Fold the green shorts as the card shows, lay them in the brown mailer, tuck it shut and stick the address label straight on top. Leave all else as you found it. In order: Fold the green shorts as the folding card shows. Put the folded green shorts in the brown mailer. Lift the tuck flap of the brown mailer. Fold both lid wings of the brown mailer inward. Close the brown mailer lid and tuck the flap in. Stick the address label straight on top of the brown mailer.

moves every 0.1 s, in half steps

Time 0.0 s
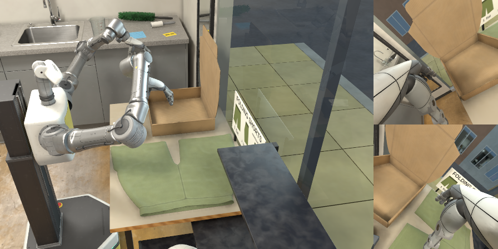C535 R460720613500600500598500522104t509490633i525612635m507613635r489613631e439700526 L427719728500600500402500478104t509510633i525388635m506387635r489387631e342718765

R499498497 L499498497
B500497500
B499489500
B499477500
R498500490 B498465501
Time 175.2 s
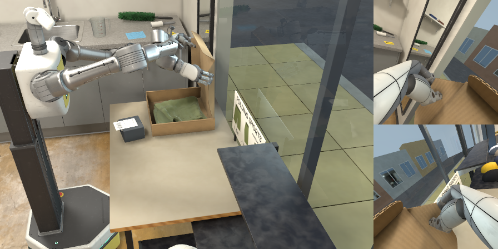C535 R524701641580547539544500410001t516538634i524554634m507557636r489563632e439647574 L507701740588547490488500401001t517459635i525444635m507439636r489433631e392725750

Rt499512497 Lt500487495m500503498
Rt499512497 Lt500487495
Rt499512496 Lt500487496
Rt499511496 L497496496t500487496m500503499
R495500502503504499500t499511496 L496496494499496497500t500487496
R490500506503506499500t499511496 L494498490499494497500t500487496
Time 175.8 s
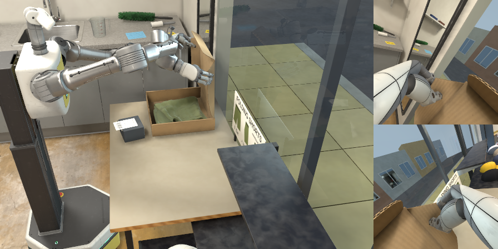C535 R524701642580546538543500410001t516538634i524554634m507557636r489563632e439647574 L507701740588547491490500401001t517459634i525444635m507439635r489433631e392725750

R487500509501508498500t499511497 L491498487500492496500t500487496
R485500513502508496500t498511497r500493497 L490498484500490496500t499488496
R484500514504508497500t498510497i500498499 L490498480500490496500t499488496
R483500516504506497500t498510497m500493497 L489498477500492496500t499489496
R480502517504504497500t498509497r500496498 L489498472499496493500t499490496i498509496m499504498
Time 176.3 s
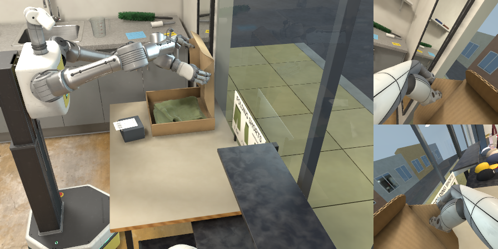C535 R521701644584544533537500407000t517540634i525555634m507556636r488559630e440647579 L505701737590544498497500400000t517456634i525442636m507439636r489434631e393727746

R480502517504502497500t498509497i499496498 L487500471t499491497i498511496
R480502519503500495500t497508497i499495498r500499500 L487500471500500496500t498492497m500505498e502506492
R480502517503500495500t497508498 L486500473500502496500t498492497i497511496r500500501
R480502510t497508498m499493497r500502501 L485502477500502496500t498493497i497511496m500504499
R477504506502498496500t497508498 L482504482500502496500t498492497
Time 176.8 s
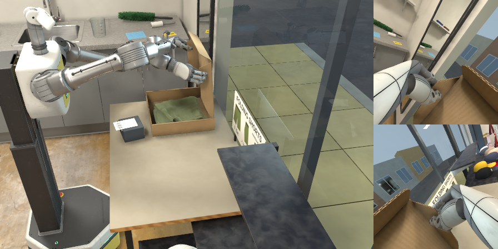C535 R516702647585540533536500407000t517541634i525557635m507556636r488559630e440647582 L502702732592540498498500400000t518456633i525441637m507440635r489435631e393730745

R476504504502498496500t497508497i498493497 L479504483500502496500t498492497m500502499r500502499
R475506501t497507497 L478502485t498492497
R478506500501500498500t497507497i498492497 L480502486499500497500t498492497
R479504501501500498500t497507497 L484504488t498492497
R484504501t497508497m499494497 L487502489501502498500t498492497
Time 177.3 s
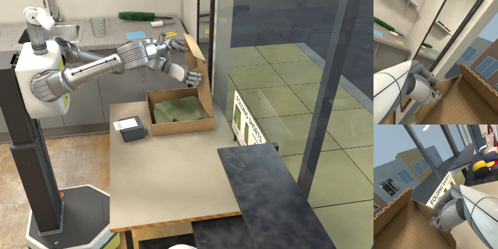C535 R511703647586538533536500407000t517541634i524557635m507556636r488560630e440647582 L497703731593538498498499400000t518456633i526440637m507440635r489437630e390733745

R488502501t497508498 L491500491t498492497i497513495
R493502501500498500500t497508498 Lt498492497
Rt497508498 Lt498492497
Rt497507497 Lt498492497
Rt497507497 Lt498493497
R495500502t497507497 L495498491t498493497
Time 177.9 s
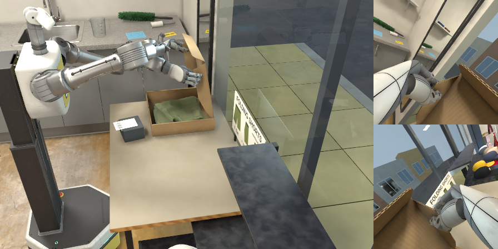C535 R510703647586538534536500407000t517541634i524557635m507556636r488560630e440647582 L496703731593537498498500400000t517456633i525440637m507440635r489437630e389734746

R486504502501498498500t497507498 L487500489501502498500t498493497e496502505
R477506502t497508498 L479504488t498492498e488508507
R469510500501498498500t497508498 L471508486502504496500t498492498e483516507
R462514499502498496500t497508497i499493497 L466512483500504496500t498492498e479520507
R461516498502498496500t497507497 L463514484500504496500t497492497m500501500
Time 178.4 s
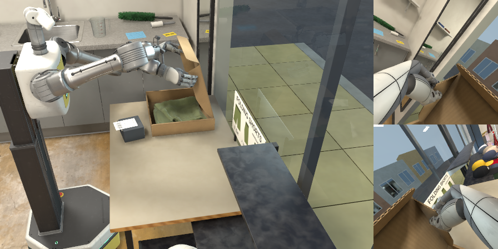C535 R504706647587535535537500407000t517541634i524558635m507556636r488560630e440647582 L490706729594534497497500400000t517456634i525440637m507440635r489437630e385737748

R462516499502498496500t497507497 L465514485t497492497
R465518498502498496500t497507497i499492497 L467516486500504496500t497492497
R465518498502498496500t497507498e502504514 L467516486501502494500t497493497
R463520498502498496500t497507498e497494525 L467518486501502494500t497493497
R465520498502498496500t497507498e493486532 L469520487500502496500t497493497i497515495
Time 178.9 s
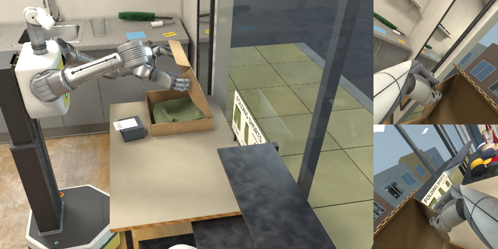C535 R495710645588530536537500407000t517541634i525558635m507556636r488560630e440647585 L481710727595530497496500400001t517457634i525440637m507440635r489437630e378743749

R465522498502498496500t497507497e493488537 L468520489500502496500t497493498
R466522497502500496500t497507498e493490541 L470522488500502496500t497492498
R466524497502500496500t497507498e492492543 L470522488500502496500t498492497m499503498
R470524498502498496500t497507498i498490496e493498541 L472522489500502496500t498492497
R474520498502498496500t497507498e495502533 L477520489502502496500t498492497
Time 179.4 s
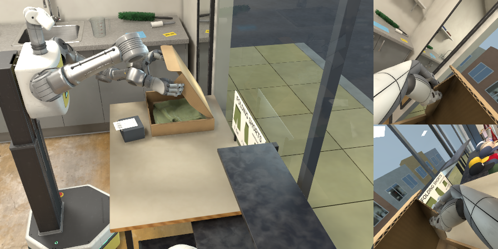C535 R488716644590525537538500407000t517541634i525558635m507556636r488560630e438644594 L473715726597525496496500400000t517457634i525440637m506442634r489437630e370749750

R479518498t497507498i498491497e496504531 L481516489502502496500t498492497
R483514498500500500500t497507498e497500525 L487512491t498492497m500501500
R488508501500500500500t497507498e497500519 L491508491t497492497
R494504499t497507498i498490496 Lt497491497
R497502501t497507497 Lt497491497
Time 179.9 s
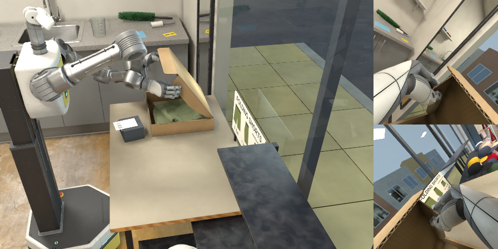C535 R485718644590524536537500407000t517540634i525558635m507556636r488560630e437643599 L471718725597524497496500400000t517457634i525440637m506442635r489437630e367751750

Rt497507498i498489496 Lt497491497
Rt497507497i498491496 Lt497492497i498515494
R495504502t498508497 L497502492500502500500t497492497
R491508500500498500500t498508497 L494506490t497492497
R485514499501498498500t498507498i498490496e501512516 L487512489499502497500t498491497m500501499
R479520498502498496500t498507498e495506533 L482516487500502496500t498491497
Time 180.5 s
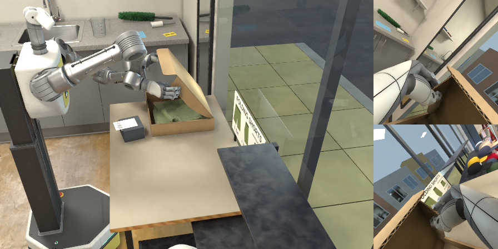C535 R484719643590523536537500407000t517540634i525557635m507556636r488560630e437644600 L469719725597523497497500400000t517458634i527441637m506442634r489437630e365753750

R474522498502498496500t498507497e493508537 L478520487t498491497
R474524498t498508497e499516529 L478522487502504496500t498491497e469532482
R477524497502500496500t498508497e499520529 L479522488500504496500t498491497e465538476
R478526496502498496500t498508498e494516539 L479524488500502496500t498491497
R477528497502498496500t498508498e494518539 L479524488501502494500t498491497
